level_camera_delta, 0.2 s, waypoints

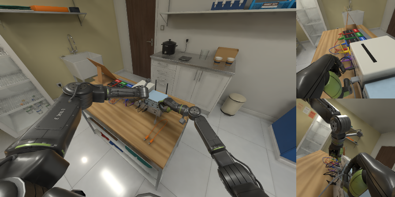R 74 474 482, -63 69 34, -50 -70 50, 0, tips 18 38 106, 20 47 107, 7 46 62, -10 44 56, -22 42 51. L -76 490 590, 21 88 43, 89 1 -46, 9, tips 18 -30 106, 18 -65 108, 6 -44 74, -10 -40 66, -21 -39 60. Base. Head 16 39. Camera 628, 0 63 77, 100 0 0

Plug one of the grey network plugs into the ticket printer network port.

R500500500500500500501t501509495i502491494m500500500r500500500l500500500 L498497497500500500501t500500500i500500500m500500500r500500500l501500499 B500500500
